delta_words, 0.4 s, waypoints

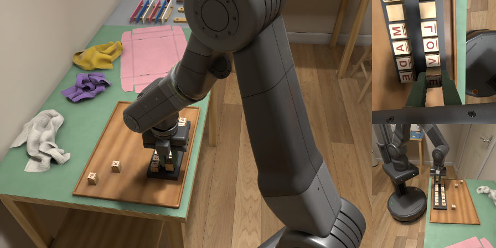R -81 690 578, 1 100 0, 99 0 -17, 21. Base. Camera 1552, -4 69 72, 100 5 0

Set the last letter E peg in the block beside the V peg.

R down 21 open 11
